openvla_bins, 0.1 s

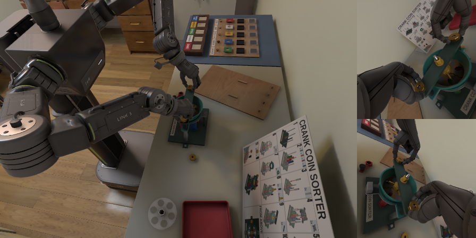R 18 -5 712, 10 59 80, 85 -47 23, 20, tips 13 23 104, 20 55 105, 5 55 105, -8 36 47, -19 35 43. L 48 -135 803, 11 59 80, -87 -33 36, 20, tips 13 -23 104, 20 -56 105, 5 -54 105, -9 -36 47, -19 -35 43. Base. Camera 1556, -10 -59 -80

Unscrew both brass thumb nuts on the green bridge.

128 128 128 128 128 128 15 128 128 128 128 128 128 128 128 128 128 128 128 128 128 128 128 128 128 128 128 128 15 128 128 128 128 128 128 128 128 128 128 128 128 128 128 128 128 128 128
